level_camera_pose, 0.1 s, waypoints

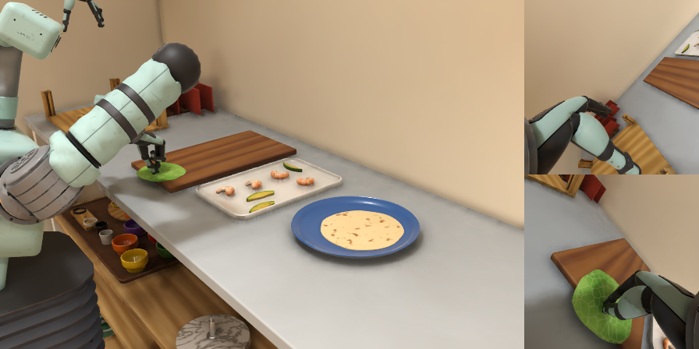R -288 523 1300, 1 100 1, 73 -1 69, 0, tips 11 38 104, 14 45 106, 5 38 53. L -484 207 1551, 0 100 0, -82 0 -58, 81, tips 13 10 103, 18 -89 104, 3 -90 105. Base. Camera 552, -2 39 92, 100 5 0
R428631575501600501573499569000t500500500i500500500m500500500 L379552638500600500418500442081t500500500i500500500m500500500 B500500500

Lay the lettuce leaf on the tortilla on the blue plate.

R428630575500600500573500569000t502508497i501491496 B500500501
